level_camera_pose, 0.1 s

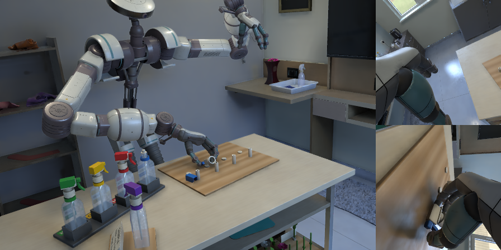R 23 621 1394, 38 64 -66, 87 0 50, 57, tips 22 19 153, 34 98 155, 9 95 155. L 300 188 1769, 0 100 0, -68 0 73, 119, tips 21 14 152, 30 -130 154, 6 -130 154. Base. Camera 656, -3 31 95, 100 9 0
R506655599538564434587500550057t500500500i500500500m500500500 L575547692500600500432500573119t500500500i500500500m500500500 B500500500

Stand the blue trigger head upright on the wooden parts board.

R506656598538564434587500550049t500504500i500495500m500495500
